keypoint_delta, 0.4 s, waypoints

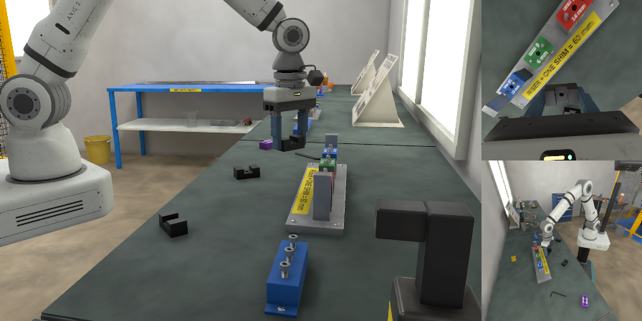R 103 211 896, 0 100 0, -84 0 -55, 60. Base. Camera 323, -1 27 96, 100 2 0

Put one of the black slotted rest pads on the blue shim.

R571471539464500518535499480 B500500500
